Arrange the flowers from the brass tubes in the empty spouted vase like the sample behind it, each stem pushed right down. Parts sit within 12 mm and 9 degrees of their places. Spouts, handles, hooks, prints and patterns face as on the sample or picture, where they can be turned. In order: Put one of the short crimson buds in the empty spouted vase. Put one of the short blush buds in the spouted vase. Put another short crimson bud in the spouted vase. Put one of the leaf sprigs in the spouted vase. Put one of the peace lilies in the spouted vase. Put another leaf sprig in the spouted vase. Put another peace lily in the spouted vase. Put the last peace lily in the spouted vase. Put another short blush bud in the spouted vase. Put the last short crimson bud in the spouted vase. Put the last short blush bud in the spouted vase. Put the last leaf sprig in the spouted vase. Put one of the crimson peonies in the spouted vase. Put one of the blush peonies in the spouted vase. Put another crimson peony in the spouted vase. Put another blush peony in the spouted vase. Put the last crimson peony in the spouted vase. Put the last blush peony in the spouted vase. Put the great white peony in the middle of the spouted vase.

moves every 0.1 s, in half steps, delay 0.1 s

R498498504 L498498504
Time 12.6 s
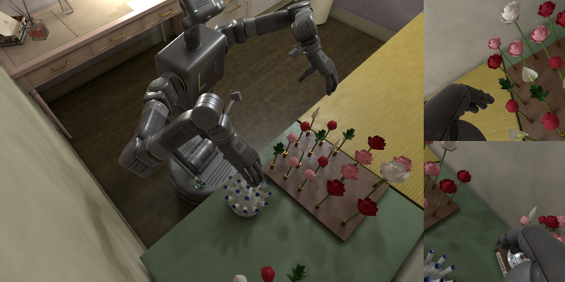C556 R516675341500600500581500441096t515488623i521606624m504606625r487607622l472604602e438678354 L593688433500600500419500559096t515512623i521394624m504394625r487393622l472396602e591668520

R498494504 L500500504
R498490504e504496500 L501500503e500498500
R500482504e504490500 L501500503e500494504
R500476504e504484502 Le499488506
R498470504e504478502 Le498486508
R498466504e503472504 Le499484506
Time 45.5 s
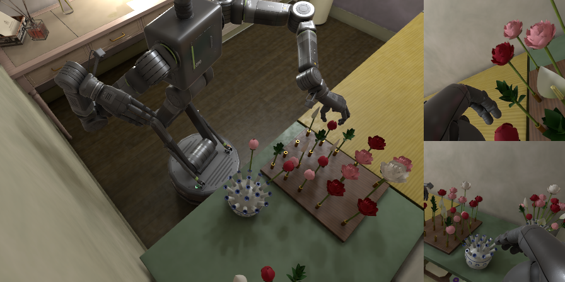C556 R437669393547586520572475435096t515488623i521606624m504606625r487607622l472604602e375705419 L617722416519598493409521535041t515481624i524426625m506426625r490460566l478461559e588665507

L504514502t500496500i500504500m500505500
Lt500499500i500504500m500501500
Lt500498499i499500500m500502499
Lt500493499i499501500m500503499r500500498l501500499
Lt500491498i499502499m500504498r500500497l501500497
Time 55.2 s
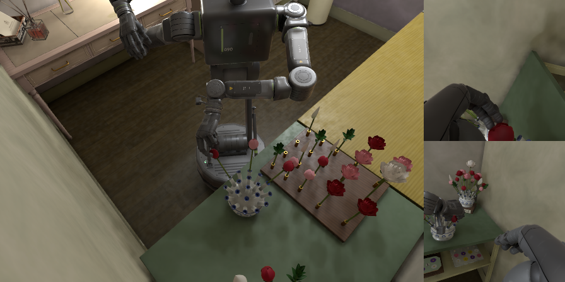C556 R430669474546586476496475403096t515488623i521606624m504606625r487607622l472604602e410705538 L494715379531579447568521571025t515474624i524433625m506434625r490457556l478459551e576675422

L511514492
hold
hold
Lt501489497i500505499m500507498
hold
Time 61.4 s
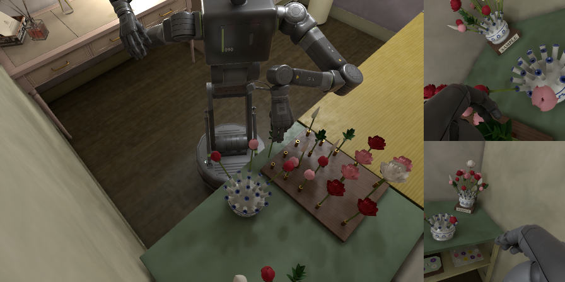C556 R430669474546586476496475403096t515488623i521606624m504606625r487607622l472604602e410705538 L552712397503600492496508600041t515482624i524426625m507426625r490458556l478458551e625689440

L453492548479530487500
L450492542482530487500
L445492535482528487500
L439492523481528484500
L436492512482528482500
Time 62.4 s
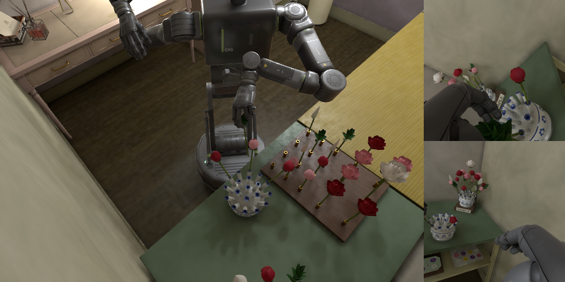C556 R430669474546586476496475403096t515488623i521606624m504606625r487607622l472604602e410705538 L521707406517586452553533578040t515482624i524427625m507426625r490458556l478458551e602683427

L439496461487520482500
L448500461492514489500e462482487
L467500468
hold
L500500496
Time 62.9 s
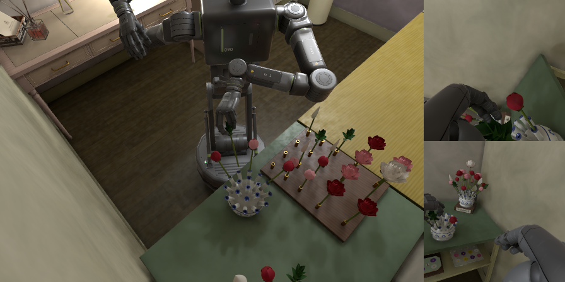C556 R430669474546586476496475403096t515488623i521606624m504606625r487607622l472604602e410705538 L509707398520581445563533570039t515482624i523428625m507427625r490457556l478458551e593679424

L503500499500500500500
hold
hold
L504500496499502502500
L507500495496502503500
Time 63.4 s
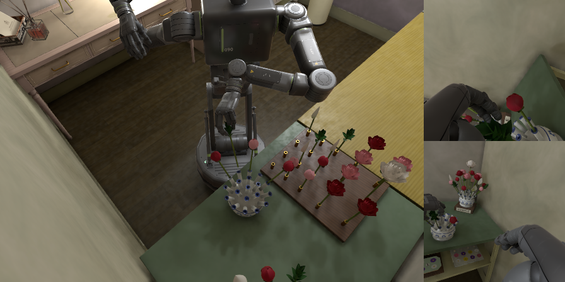C556 R430669474546586476496475403096t515488623i521606624m504606625r487607622l472604602e410705538 L509707398520581445563533570039t515482624i523428625m507427625r490457556l478458551e593679424

L508502493496502503500
L506504492498502504500
L505508489
L505512489
L505514489
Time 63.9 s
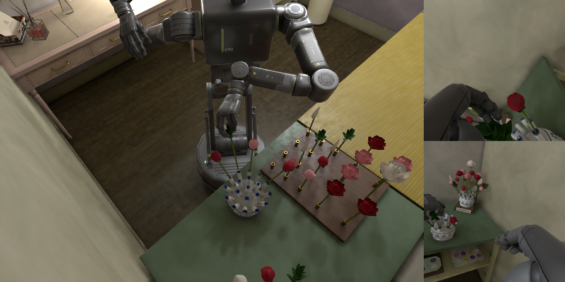C556 R431669474546586476496475403096t515488623i521606624m504606625r487607622l472604602e410705538 L510708396517580443564535569039t515482624i523428625m507427625r490457556l478458551e596680425

L506516487
L508520484
L509524482
L511526479
L511530479500500500500
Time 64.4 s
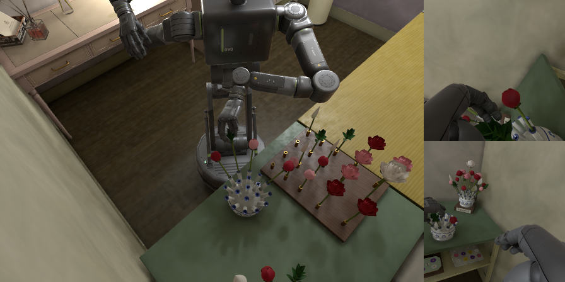C556 R430669474546586476496475403096t515488623i521606624m504606625r487607622l472604602e410705538 L511713393517580443564535568039t515481624i523428625m507427625r490457556l478458551e598683426

L512530477e509506504
L511528479t500491499i500503499m499503500
L509520482
L505512489
L503506495
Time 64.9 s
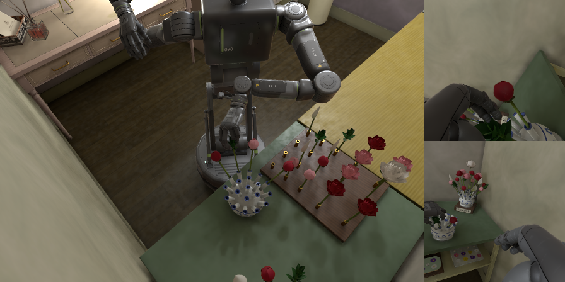C556 R430669474546586476496475403096t515488623i521606624m504606625r487607622l472604602e410705538 L513718389517580442564536568038t515481624i523428625m506427625r490457556l478458551e600685427

hold
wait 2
L504500497t500496500i500502500m500502500
L502496501t500501500i500500501m500501500
L497484510498500499500i500499500m500499500
L497472519t500501500i500498500m500498500
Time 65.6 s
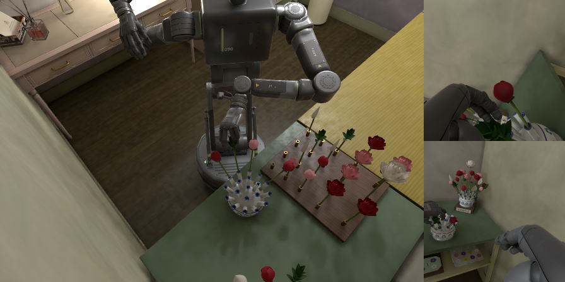C556 R430669474546586476496475403096t515488623i521606624m504606625r487607622l472604602e410705538 L513718389518580443564535569040t515482624i523427626m506427626r490457556l478458551e599685427

L504460524t500502500i500497500m500497500
L515456523501498503500t500503500i500496500m500495500r500500501l500500501
L545456513502494505500t500509500i500491500m500491500r500502504l500501504e538476504
L573460505504488509500t500507500r500501503l500501503e563478513
L590466498506480514500r500502506l501502505e572488522
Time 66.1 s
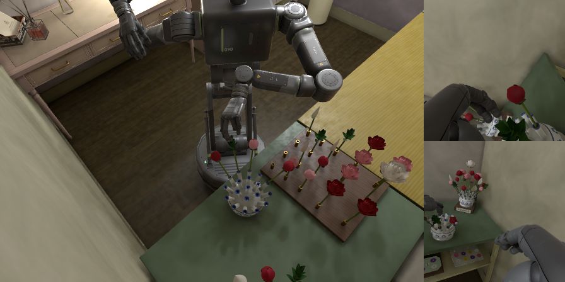C556 R430669474546586476496475403096t515488623i521606624m504606625r487607622l472604602e410705538 L516709394517580442562537569050t515486624i523421626m506420626r490458558l478459552e602681427

L589470496508474520500i500498500r500500504l501500503e567496527
L583478495510472521500r500500504l500499503
L577480494510470521500r500500502l500500502
L572484494510470521500r500500502
L575486493510468521500
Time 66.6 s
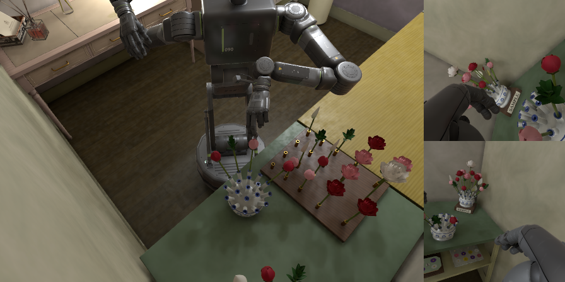C556 R431669474546586476496475403096t515488623i521606624m504606625r487607622l472604602e410705538 L539702394515587453536540584060t515491624i524416626m506416626r490459564l478460558e621681435

L577488494511468519500r500501501l501500501e544496529
L578490492512468517500r500501501e544492529
L578492492512468517500l501501501e543492530
L578496492512468517500
L576498491513468515500
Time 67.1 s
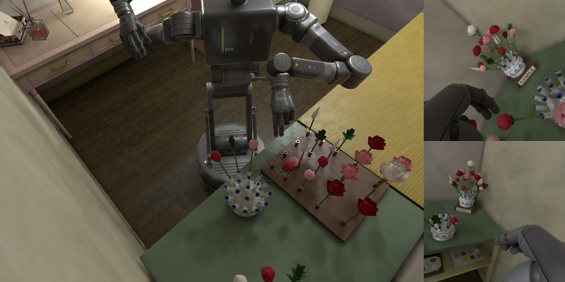C556 R431669474546586476496475403096t515488623i521606624m504606625r487607622l472604602e410705538 L558699393511593465505534594060t515491624i524416626m506416626r490460566l479461559e632680443

L578500492513468515500
L578502492513466513500
L575506493512466513500
L576508491513466511500
L576510491514468512500e528492530
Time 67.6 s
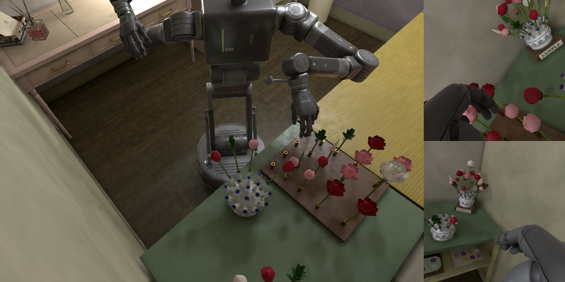C556 R431669474546586476496475403096t515488623i521606624m504606625r487607622l472604602e410705538 L577700392507597478474523594060t515491624i524416626m506416626r490460566l479461560e640680451

L576512491514468512500e524488528
L576512491513466509500
L578514492513466509500
L580520493514466507500
L587524492513470506500
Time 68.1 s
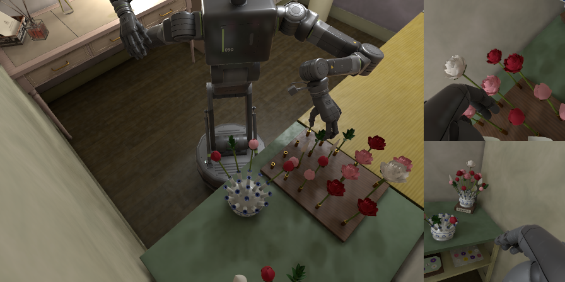C556 R431669474546586476496475403096t515488623i521606624m504606625r487607622l472604602e410705538 L596704391503600492446508584060t515491624i524416626m506416626r490460566l479461560e646678458

L591528492511476505500
L580528493507484504500
L560526496
L531516496
L511504496501500498500
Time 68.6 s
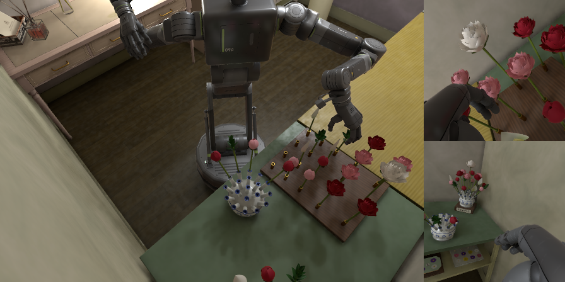C556 R431669474546586476496475403096t515488623i521606624m504606625r487607622l472604602e410705538 L614710390500600499433500575060t515491624i524416626m506416626r490460566l479461560e650679465

hold
hold
hold
hold
hold
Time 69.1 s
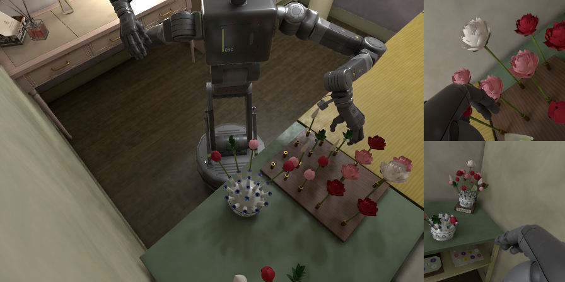C556 R431669474546586476496475403096t515488623i521606624m504606625r487607622l472604602e410705538 L615710390501600500433501575060t515491624i524416626m506416626r490460566l479461560e650679466

L499500497
hold
hold
hold
L497524496t500497500i500502500m500503500
L493544496t500495500i500504500m500505500
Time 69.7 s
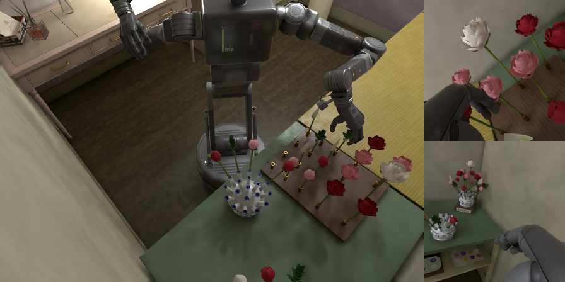C556 R431669474546586476496475403096t515488623i521606624m504606625r487607622l472604602e410705538 L615711390501600499433501575060t515491624i524416626m506416626r490460566l479461560e650679466

L495554497501500503500t500495500i500505500m500505500
L497550496t500496500i500505500m500505500e499510506
L501540498t500496500i500505500m500505500
L501526498t500496500i500505500m500506500
L501514498t500496500i500505500m500506500
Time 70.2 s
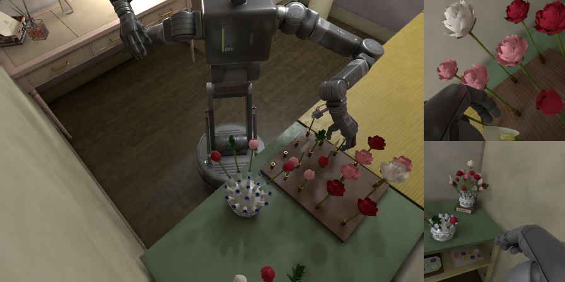C556 R431669474546586476496475403096t515488623i521606624m504606625r487607622l472604602e410705538 L614723390499600500433500575043t515483624i523424626m506425626r490460566l479461560e650682467

Lt500496500i500506500m500506500
Lt500496500i500506500m500506500
Lt500496500i500506500m500506500
Lt500496500i500506500m500506500
Lt500496500i500506500m500506500
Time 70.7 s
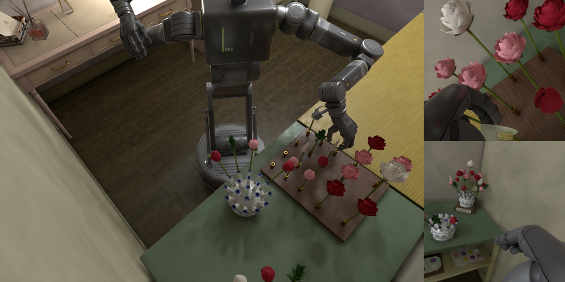C556 R431669474546586476496475403096t515488623i521606624m504606625r487607622l472604602e410705538 L614723390500600500433500575028t515477624i524434626m506435626r490460566l479461560e650682467

Lt500495500i500506500m500506500
Lt500495500i500506500m500506500
Lt500495500i500506500m500506500
Lt500495500i500506500m500506500
Lt500495500i500506500m500506500
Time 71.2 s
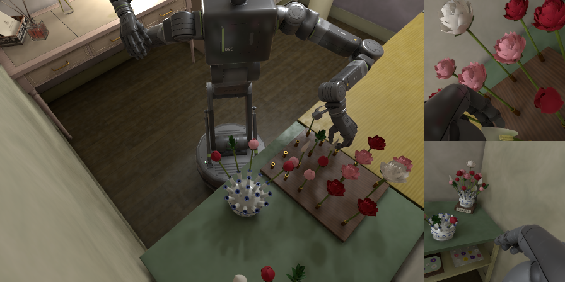C556 R431669474546586476496475403096t515488623i521606624m504606625r487607622l472604602e410705538 L614723390500600500433500575013t515471625i524442626m506443626r490460566l479461560e650682467

Lt500495500i500507499m500501499
Lt500495500
Lt500498499i500502499m500503498
Lt500494498i499503499m500506498r500500498l500500499
Lr500500497l500500497
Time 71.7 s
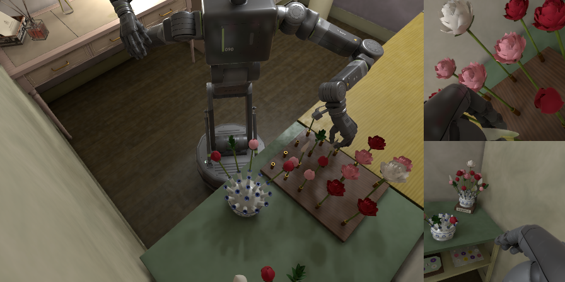C556 R431669474546586476496475403096t515488623i521606624m504606625r487607622l472604602e410705538 L614723390500600500433500575005t515467624i524447626m506446625r490460566l479461559e650682467

Lt500493498i499504499r500500497
Lm500504499r500500497l501500497
Lr500500497
Lt501493498l500499498
hold
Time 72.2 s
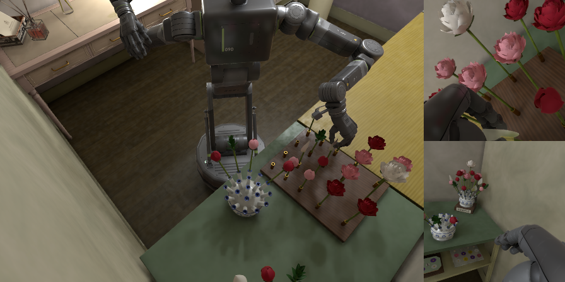C556 R431669474546586476496475403096t515488623i521606624m504606625r487607622l472604602e410705538 L614723390500600500433500575004t515467624i524448626m507447626r490460561l479461555e650682467

Lr500499498l500499499
hold
L499490497
L499474497m499503499r500499499l500499499
L501454498
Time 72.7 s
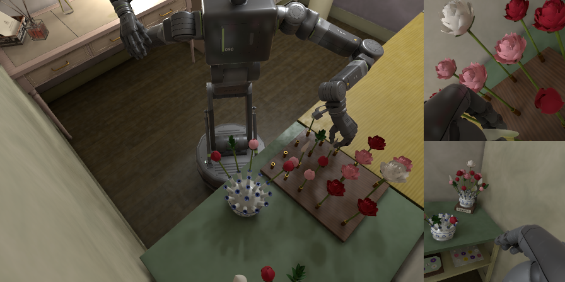C556 R431669474546586476496475403096t515488623i521606624m504606625r487607622l472604602e410705538 L614722390500600500433500575004t516467624i524448626m507448626r490459559l479460554e650682467

L501438498
L499422497500504500500
L495406497496510503500
L489398499493518505500
L486406502492526507500e513464511
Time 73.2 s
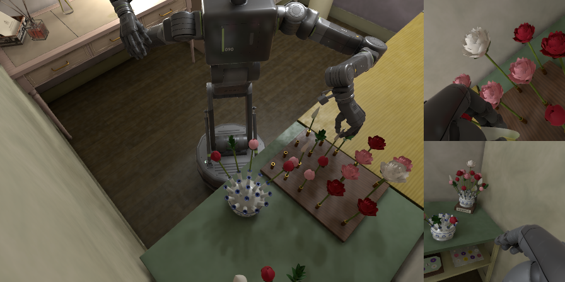C556 R431669474546586476496475403096t515488623i521606624m504606625r487607622l472604602e410705538 L613703390498600498437501578004t516466624i524448626m506448626r490459559l478459553e650677465

L481416502489532508500
L479426501487534507500
L475432501485534508500
L470436501485534508500
L468440502486534506500
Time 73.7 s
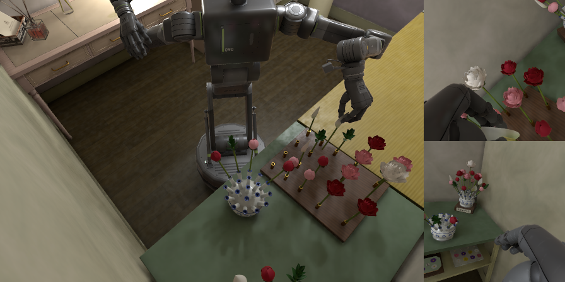C556 R431669474546586476496475403096t515488623i521606624m504606625r487607622l472604602e410705538 L606681391489599488463508593004t516466624i524448626m506448626r490459559l478459553e653670469

L462442504484534505500
L455448504482534504500
L448454505483532503500
L442466504483532503500
L436484504483532503500
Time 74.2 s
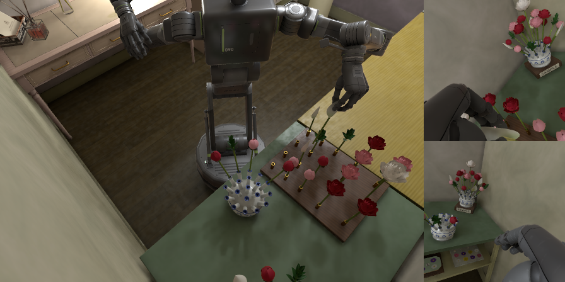C556 R431669474546586476496475403096t515488623i521606624m504606625r487607622l472604602e410705538 L594669392481596477491521597004t516466624i524448626m506448626r490459559l478459553e653669469

L433504504481534502500
L436522506479532501500
L444536505479532501500
L449546504479532501500e507520526
L452552503479532501500
